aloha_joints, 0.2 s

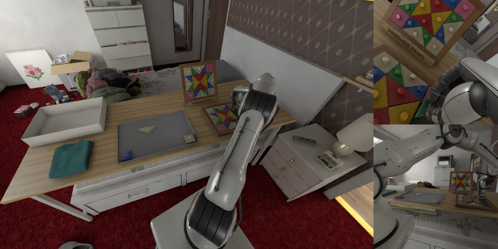R joints 61 52 58 25 60 -90, 548 -613 76, 5 0 -100, 99 -14 5, 6, tips 21 52 176, 34 79 178, 9 79 178, -14 58 86, -31 57 77. Torso joints 460. Base. Camera 11 113 728, 60 -35 -72, -50 -86 0
[1.064, 0.909, 1.015, 0.435, 1.048, -1.578, 0.04, 0.021, 0.052, 0.176, 0.034, 0.079, 0.178, 0.009, 0.079, 0.178, -0.014, 0.058, 0.086, -0.031, 0.057, 0.077, 0.460, 0.000, 0.000, 0.000]

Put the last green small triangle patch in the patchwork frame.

[1.070, 0.926, 1.007, 0.451, 1.057, -1.620, 0.00, 0.021, 0.056, 0.175, 0.033, 0.077, 0.178, 0.009, 0.078, 0.178, -0.015, 0.059, 0.085, -0.030, 0.057, 0.078, 0.460, 0.000, 0.000, 0.000]
